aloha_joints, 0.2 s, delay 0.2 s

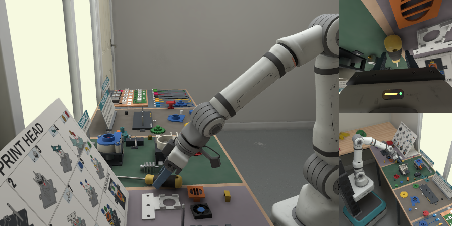R joints 18 5 125 -34 22 51, 518 -194 822, 42 -35 -84, 64 77 0, 52. Torso joints 252. Camera 813 446 1244, -43 -85 -31, -90 44 1
[0.307, 0.091, 2.177, -0.586, 0.387, 0.882, 0.47, 0.252]

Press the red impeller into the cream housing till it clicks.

[0.307, 0.091, 2.177, -0.587, 0.387, 0.882, 0.22, 0.252]
